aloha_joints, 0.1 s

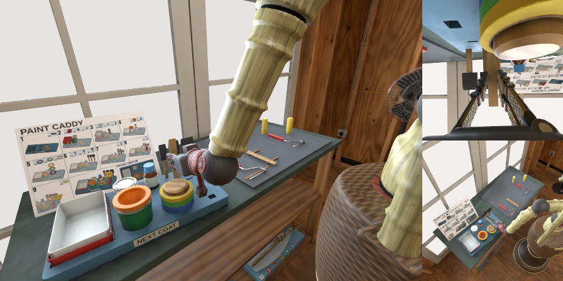R joints -70 4 68 86 -117 59 160, 428 486 986, 90 26 -34, -27 96 1, 24. Torso joints 266. Base. Camera -153 516 1278, 89 -24 -38, -27 -96 -4
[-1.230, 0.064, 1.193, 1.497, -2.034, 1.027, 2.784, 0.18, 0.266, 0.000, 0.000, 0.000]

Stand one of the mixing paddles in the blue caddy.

[-1.238, 0.075, 1.198, 1.490, -2.027, 1.037, 2.786, 0.00, 0.266, 0.000, 0.000, 0.000]
